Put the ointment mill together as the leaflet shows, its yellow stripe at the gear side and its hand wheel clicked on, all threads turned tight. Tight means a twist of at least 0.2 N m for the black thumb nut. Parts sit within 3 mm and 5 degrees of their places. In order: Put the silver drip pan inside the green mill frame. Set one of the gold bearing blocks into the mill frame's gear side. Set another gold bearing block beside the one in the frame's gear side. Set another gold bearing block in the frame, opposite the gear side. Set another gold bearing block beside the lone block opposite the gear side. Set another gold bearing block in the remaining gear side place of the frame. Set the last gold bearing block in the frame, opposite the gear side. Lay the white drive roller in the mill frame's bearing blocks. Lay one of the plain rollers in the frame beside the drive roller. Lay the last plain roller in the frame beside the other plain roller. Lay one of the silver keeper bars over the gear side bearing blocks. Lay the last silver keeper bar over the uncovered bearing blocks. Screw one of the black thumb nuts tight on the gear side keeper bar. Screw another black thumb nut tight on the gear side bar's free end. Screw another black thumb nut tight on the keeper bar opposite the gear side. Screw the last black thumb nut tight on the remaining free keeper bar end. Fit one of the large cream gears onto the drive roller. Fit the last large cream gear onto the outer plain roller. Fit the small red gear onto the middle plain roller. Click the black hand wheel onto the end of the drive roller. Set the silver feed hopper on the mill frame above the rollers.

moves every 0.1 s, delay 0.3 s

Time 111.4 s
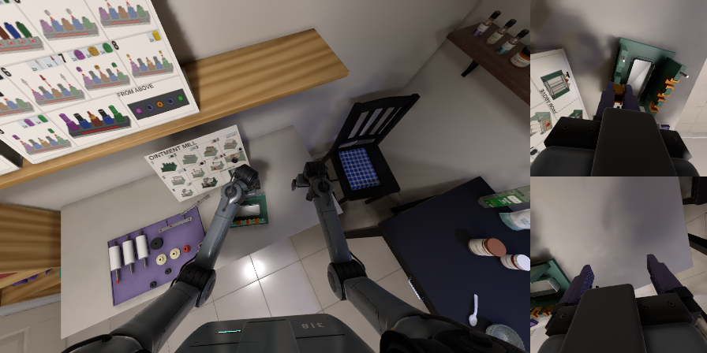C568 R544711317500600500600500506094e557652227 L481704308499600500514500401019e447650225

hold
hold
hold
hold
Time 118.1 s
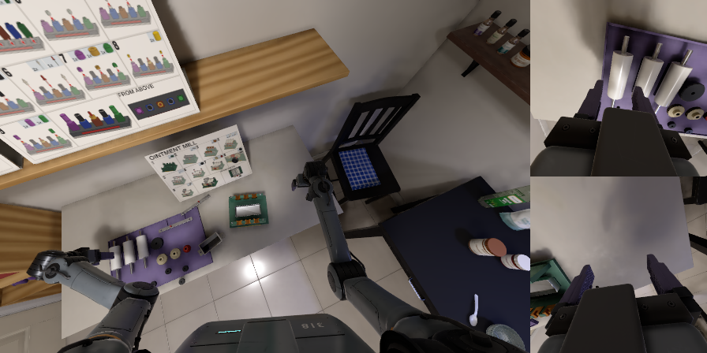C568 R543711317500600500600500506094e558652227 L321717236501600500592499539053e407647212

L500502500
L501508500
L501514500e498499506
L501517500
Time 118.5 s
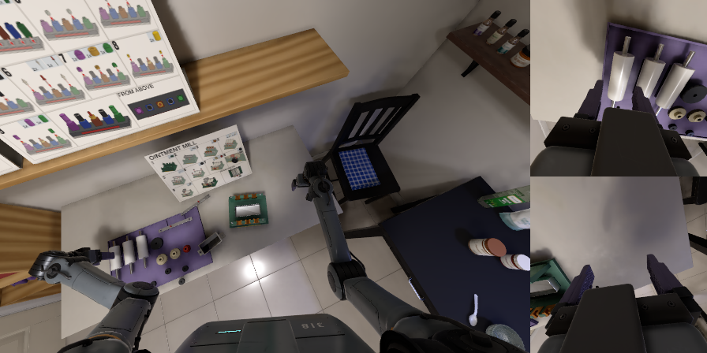C568 R544711317500600500600500506094e557652227 L321717236500600500592500539053e407647212

L500517501
L500516500
L501515500
L501514500
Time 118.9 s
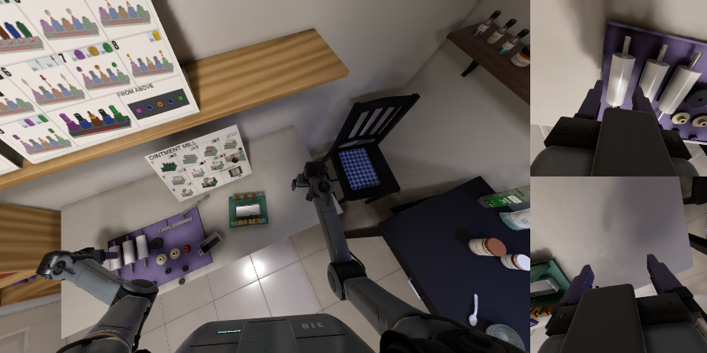C568 R544711317500600500600500506094e557652227 L321723236500600500592500539053e406647214

L500511500
L499506500
hold
hold
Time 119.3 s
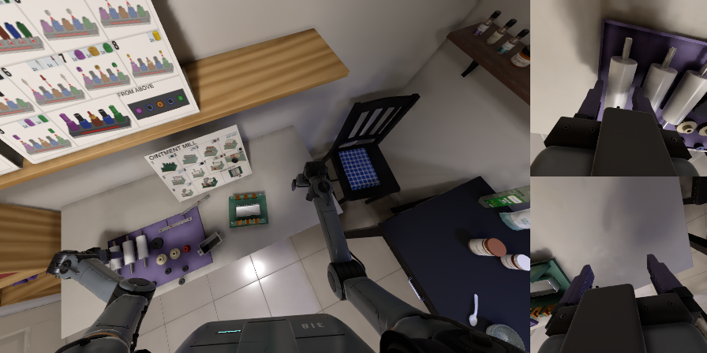C568 R544711317500600500600500506094e557652227 L321730236500600500592500539053e404646215

L501500500500500500460
L501500500500500500460
L500500500500500500460
L500500500500500500460
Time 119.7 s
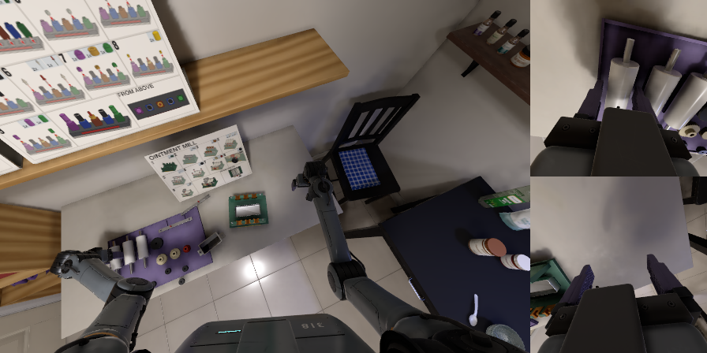C568 R544711317500600500600500506094e557652227 L321731236500600500592500539053e404645215

L500500500500500500460
hold
hold
hold
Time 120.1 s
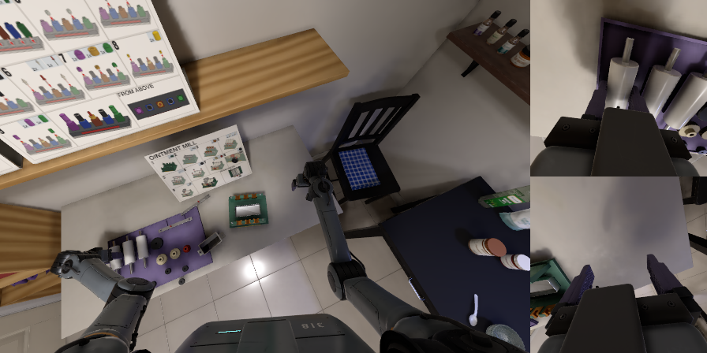C568 R544711317500600500600500506094e557652227 L321731236500600500592500539039e404645215

L500491500
L501481501
L505469504500501500500
L514461507
L530467513500501500500
L544479520500502500500
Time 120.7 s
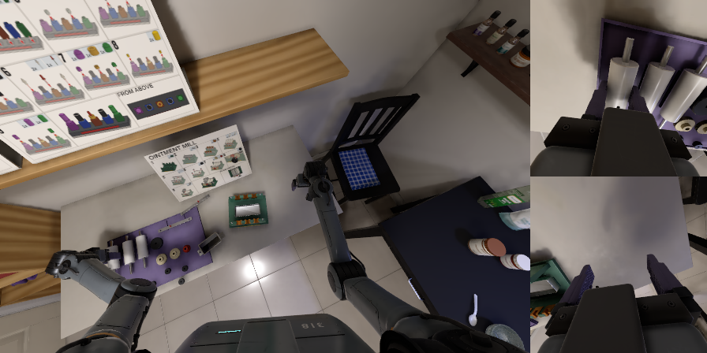C568 R544711317500600500600500506094e557652227 L322726236500600500592500539039e405646214

L553488523500503499500
L555490524500503499500
L555491525500503500500
L555492525500503500500
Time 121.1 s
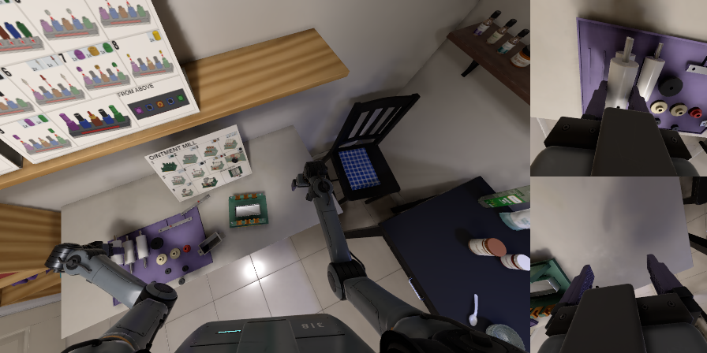C568 R544711317500600500600500506094e557652227 L337714243499600500593501537039e419651211

L556492525500503499500
L555491525500503500500
L555491525500503500500
L556491525500503499500
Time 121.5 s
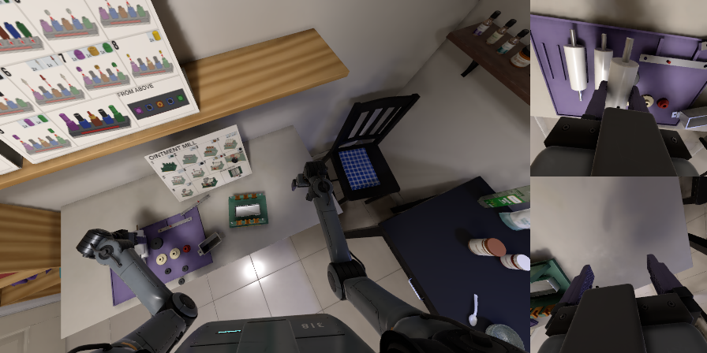C568 R544711317500600500600500506094e557652227 L361710254500600500595500532039e434653203

L555491526501503499500
L555491526501503500500
L555491525500503500500
L555492524500503500500
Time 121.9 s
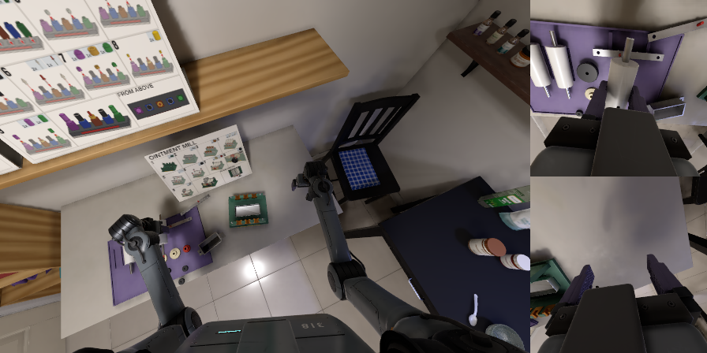C568 R544711317500600500600500506094e557652227 L386706265500600500596500528039e440653194

L556492524500503500500
L557494522500503500500
L558496519500503499500
L559498516500503499500
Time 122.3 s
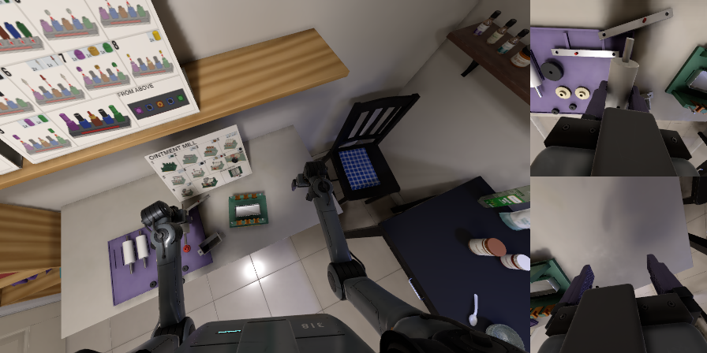C568 R544711317500600500600500506094e557652227 L410703276499600500597501524039e436652189

L560499514500503500500
L559500513500504500500
L559500513500504500500
L560500513500503500500
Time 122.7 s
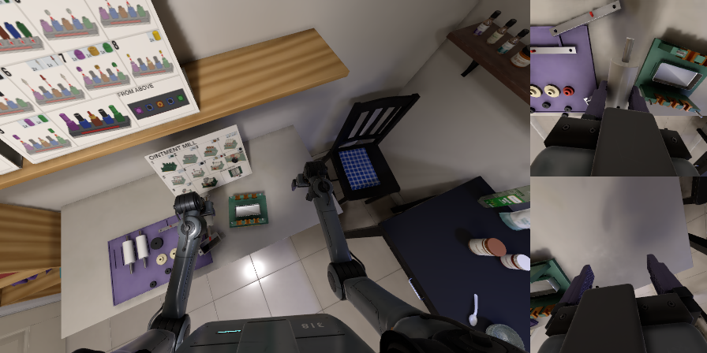C568 R544711317500600500600500506094e558652227 L437702283500600500598500520039e432653193

L560500513500503500500
L559500513500503500500
L552501512
L541504510501502499500
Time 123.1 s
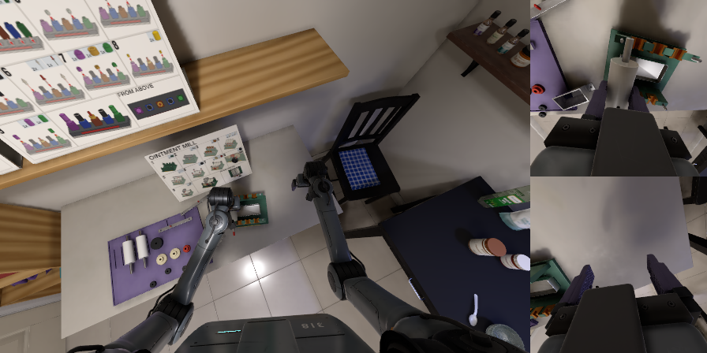C568 R544711317500600500600500506094e558652227 L463702288499600500599501515039e432653203

L524512506
L510519502500501500500
L501517501
L499510501
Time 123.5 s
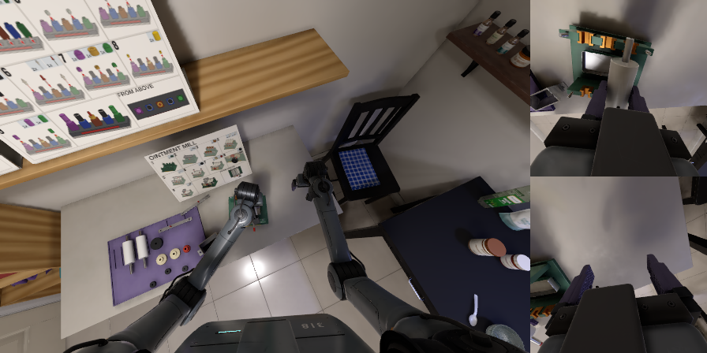C568 R544711317500600500600500506094e557652227 L484704293500600500599500511039e439653214

hold
L500500500
hold
hold
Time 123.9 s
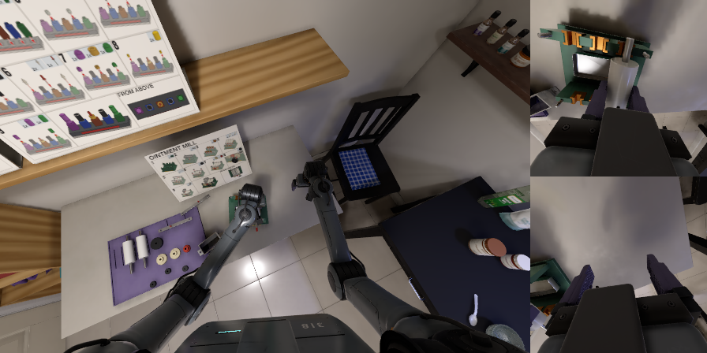C568 R544711317500600500600500506094e557652227 L485711293500600500599500511039e442652214

L499502500
L500506500
L500509500
L500510500
L500510500
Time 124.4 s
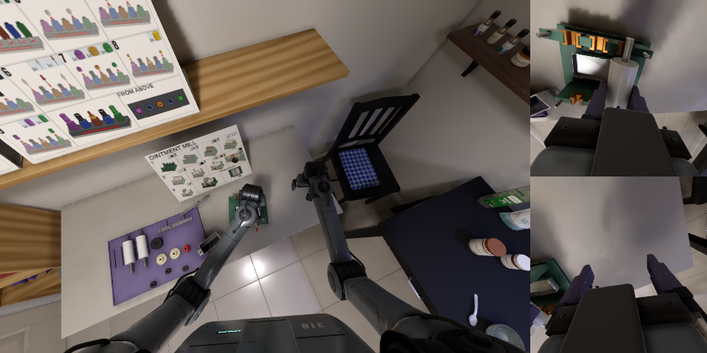C568 R544711317500600500600500506094e557652227 L485711293500600500599500511039e442652214

L500508500
L500504501
hold
hold
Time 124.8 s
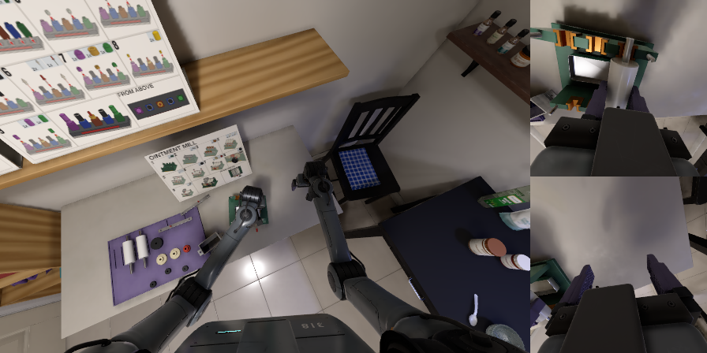C568 R544711317500600500600500506094e557652227 L485716293500600500599500511039e444652213

L500498500
L500499500
L500503500
L501508500500500500513
hold
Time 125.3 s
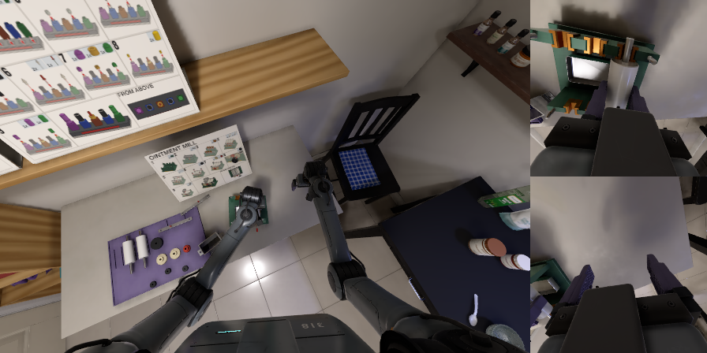C568 R544711317500600500600500506094e557652227 L485717293500600500599500511039e444652213

L500501500
hold
hold
hold
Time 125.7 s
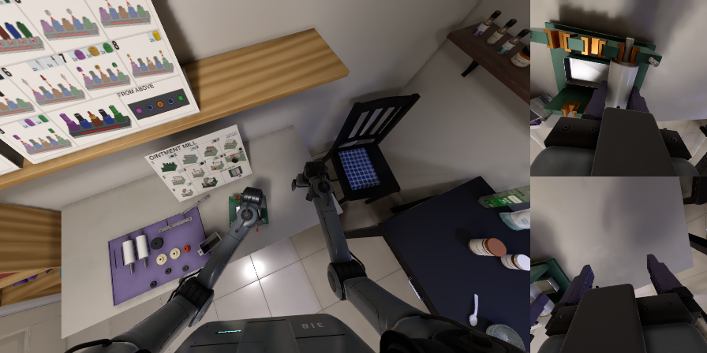C568 R544711317500600500600500506094e558652227 L485719293500600500599500511039e445652213

hold
hold
L500492500
L500483500500499500500
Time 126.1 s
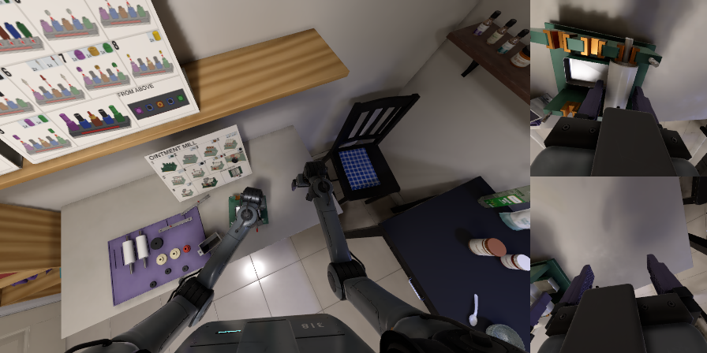C568 R544711317500600500600500506094e557652227 L485720293500600500599500511052e445652213

L498473500500498500500
L494469499500496500500
L482476497500490500500
L469488494500481500500
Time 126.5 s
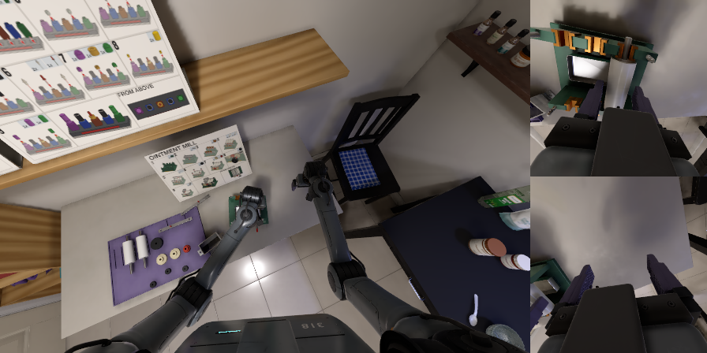C568 R544711317500600500600500506094e557652227 L485715293500600500599500512052e444652213

L456496491499473500500
L447499489499467500500
L444499489500464500500e478500482
L443499489500464500500
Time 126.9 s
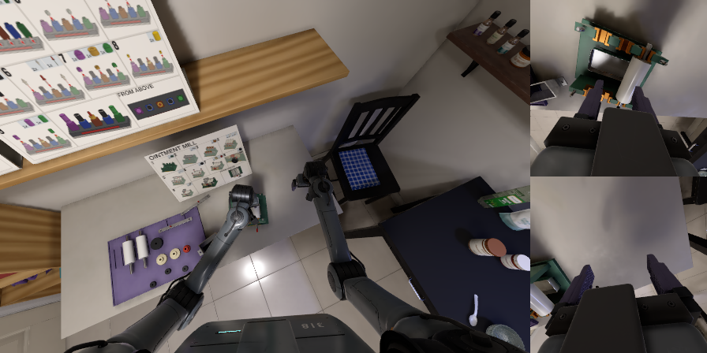C568 R544711317500600500600500506094e557652227 L475706291500600500595500532052e438653211

L443500489500464501500
L443500489500464501500
L443501489500464500500
L443503489500465500500
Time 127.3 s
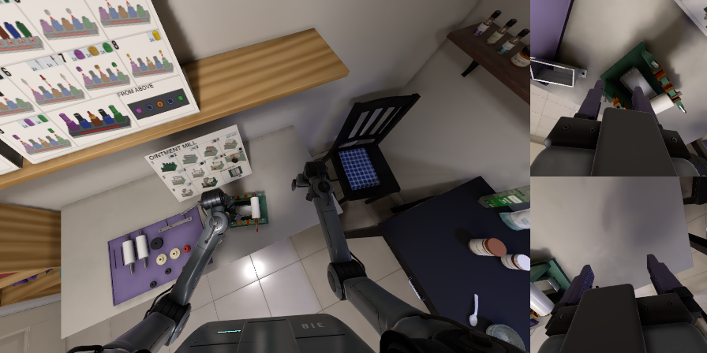C568 R544711317500600500600500506094e557652227 L450705286501600500564499577052e430653203

L444504488499465501500
L444505486499464501500
L444505484500464501500
L446505481500464500500
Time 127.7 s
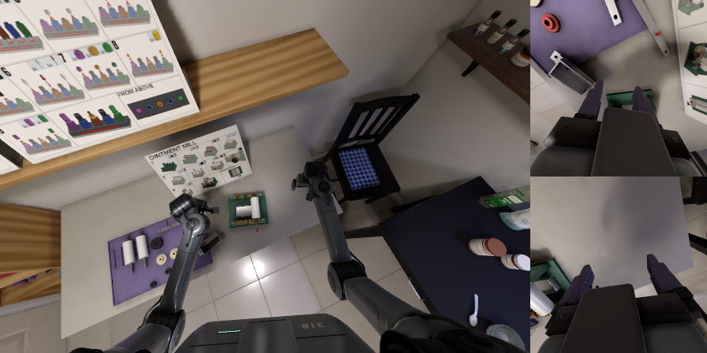C568 R544711317500600500600500506094e557652227 L425706281501600500515500599052e427652197

L447505478500464500500
L447505477500464501500
L448505476499464501500
L448505476499464500500
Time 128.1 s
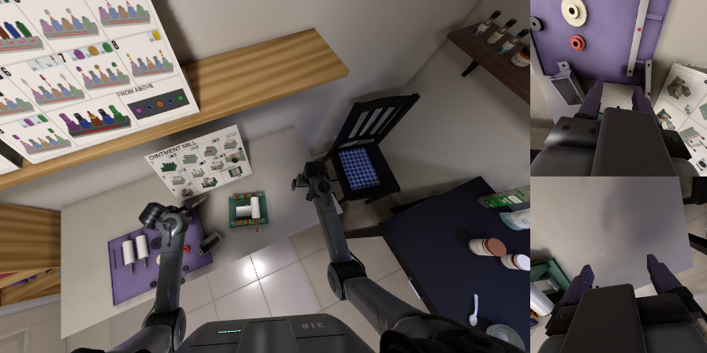C568 R544711317500600500600500506094e557652227 L400708273501600500460500592052e428652195

L447505476500464500500
L447505476500465501500
L448505475499465501500
L448505475499464501500e489497524
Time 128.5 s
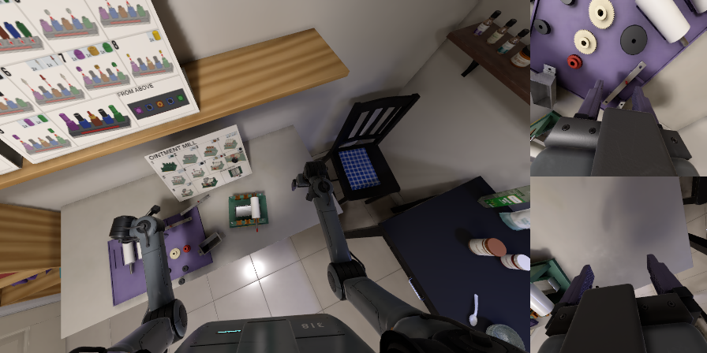C568 R544711317500600500600500506094e557652227 L377710262501600500418501557052e428653199

L447505476500464501500e486495527
L449505477500465501500
L455504480500470501500
L464504484500477500500
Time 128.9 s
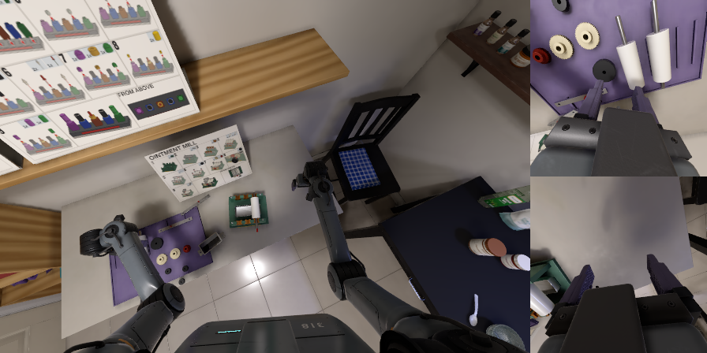C568 R543711317500600500600500507094e558652227 L354712251500600500400500505052e424652209

L478508490499486500500
L490510496499493501500
L498508500
hold
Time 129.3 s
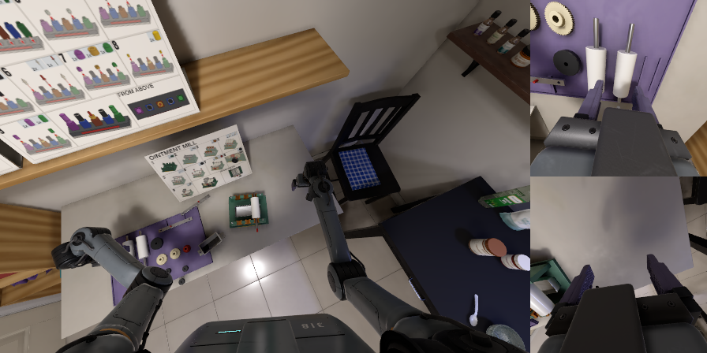C568 R544711317500600500600500506094e558652227 L337715243501600501407501464052e414648221

hold
hold
L500507499
L501515499
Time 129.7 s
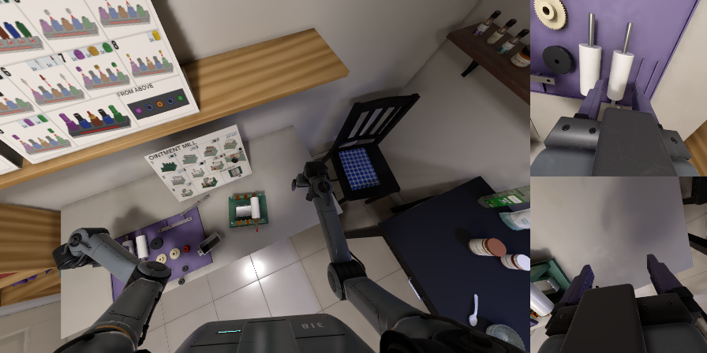C568 R544711317500600500600500506094e557652227 L335717242500600500408500461052e413647225

L501518501
L500517501
L500516500
L500515500
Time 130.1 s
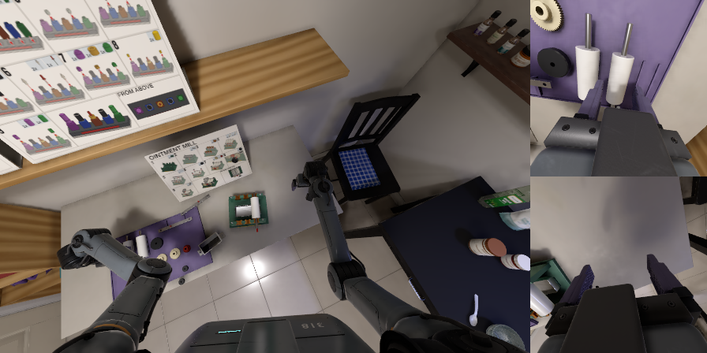C568 R544711317500600500600500506094e558652227 L336722242500600500408500461052e414646227

L500513500
L500511500
L500507500
hold
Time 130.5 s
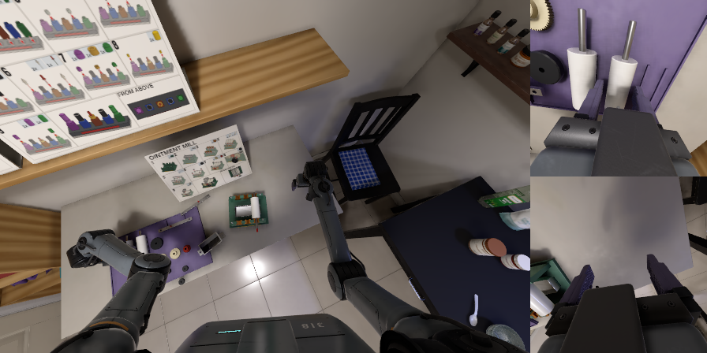C568 R544711317500600500600500506094e557652227 L336729242500600500408500461052e414645231

hold
L500499499500500500460
L500500499500500500460
L500500500500500500460
hold
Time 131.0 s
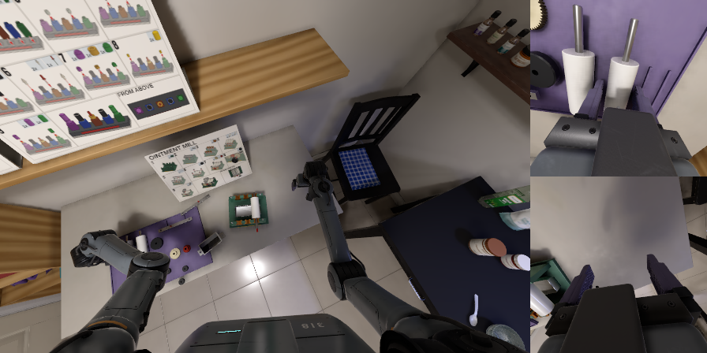C568 R544711317500600500600500506094e557652227 L335731242500600500408500461052e414645232

L500500500500501500460
L500500500500501500460
L500500500500500500500
hold
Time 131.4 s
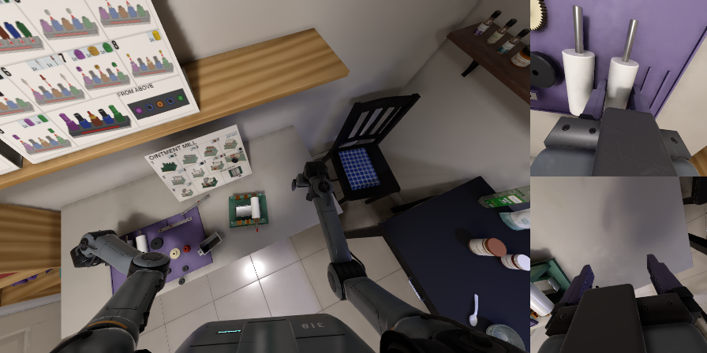C568 R544711317500600500600500506094e557652227 L335731242500600500408500461040e414645232

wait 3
L500492500
L500481500500501500500
L501468501500505500500
L505461503500510499500
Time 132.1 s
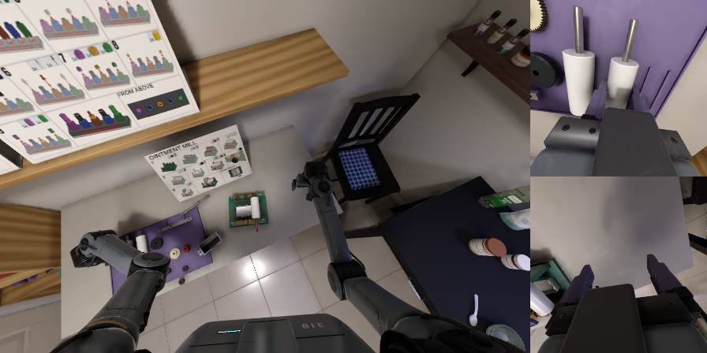C568 R544711317500600500600500506094e557652227 L335731242500600500408500461039e414645232

L514470507501520497500
L521482511501529496500
L526490512500534495500
L526494512500536495500
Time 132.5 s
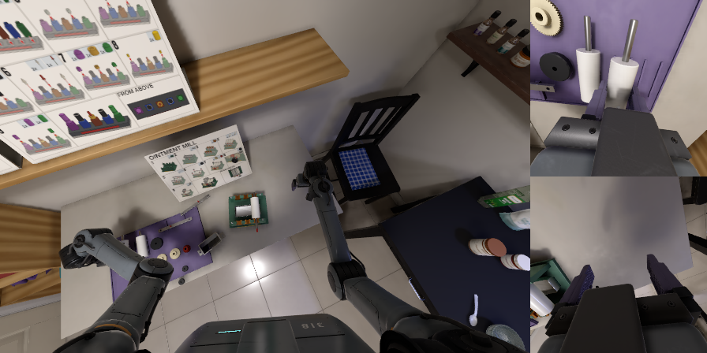C568 R544710317500600500600500506094e557652227 L337719243500600500405500468039e415647226

L525495511500537495500
L526495511499537495500
L526494511498536496500
L525494510498536496500
